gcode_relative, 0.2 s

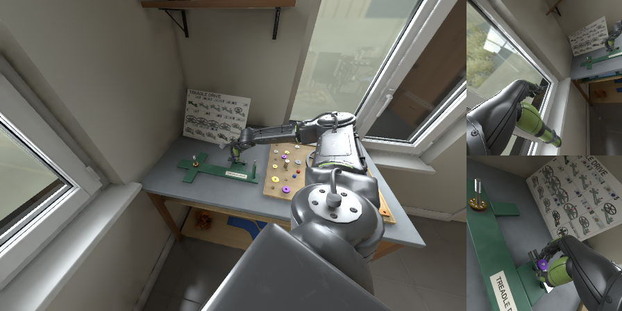R 471 -519 57, -1 -1 -100, 88 -47 0, 22, tips 15 30 125, 24 67 126, 6 67 126, -10 40 66, -21 40 59. L 206 271 499, 24 -11 -97, -87 43 -26, 96, tips 15 12 123, 21 -106 124, 4 -106 125, -13 -107 122, -28 -104 102. Base. Head -48 42. Camera 76 -62 617, 50 -55 -67, -74 -67 0

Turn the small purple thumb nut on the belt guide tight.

T1 G91 G1 X0.0 Y0.0 Z0.0 A0.0 B0.0 C0.0 S3.4
T1 M100 (thumb) 3.0 25.7 -8.9
T1 M100 (index) -1.7 -13.3 -4.5
T1 M100 (middle) -0.9 -12.5 -5.7
T1 M100 (ring) 0.0 -0.1 -3.2
T1 M100 (little) -0.3 0.0 -3.0
